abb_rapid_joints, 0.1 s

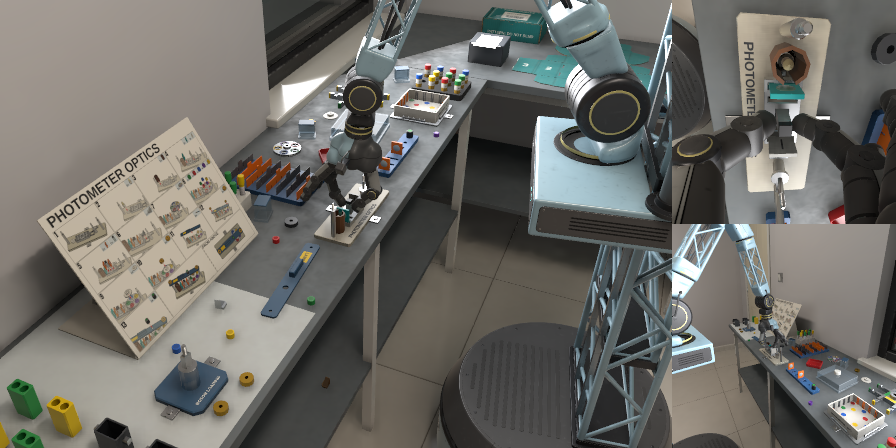R joints -10 29 -2 132 -2 14 20, 560 59 57, 11 -1 -99, 98 -18 11, 14, tips 0 -20 176, 30 97 176, 0 18 178, -30 96 176. Torso joints 493. Base. Camera 255 1297 888, 22 -79 -58, -97 -25 -1
MoveAbsJ [-9.7,28.6,-2.4,131.7,-2.0,13.5,19.7], vmax, fine, tool0;
g_MoveTo 14.2;
Set_thumb [0.0,-19.5,175.9];
Set_index [30.3,96.9,175.9];
Set_middle [0.0,17.9,178.0];
Set_ring [-30.3,96.1,175.8];
Set_torso [492.8];
Set_base [0.0,0.0,0.0];

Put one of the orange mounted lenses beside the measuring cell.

g_MoveTo 17.5;
Set_thumb [0.0,-21.7,175.9];
Set_index [30.3,106.9,169.9];
Set_middle [0.0,19.6,178.0];
Set_ring [-30.3,106.6,169.8];
Set_base [0.2,0.0,0.0];
